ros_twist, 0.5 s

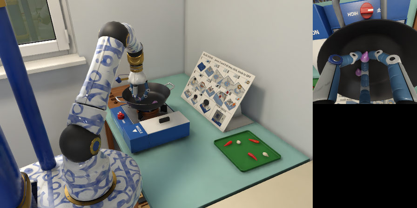R 377 438 152, -1 -1 -100, 58 81 -1, 17, tips 0 -17 146, 15 8 146, -14 8 146. Base. Camera 55 -609 738, 32 81 -50, 92 -39 -5

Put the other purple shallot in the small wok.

twist: {linear: {x: -0.004, y: 0.006, z: -0.030}, angular: {x: 0.00, y: 0.00, z: 0.00}}
gripper: {position: 0.002}
thumb: {thumb_x: 0.000, thumb_y: 0.000, thumb_z: 0.000}
index: {index_x: 0.000, index_y: 0.000, index_z: 0.000}
middle: {middle_x: 0.000, middle_y: 0.000, middle_z: 0.000}
cmd_vel: {linear: {x: 0.000, y: 0.000}, angular: {z: 0.000}}
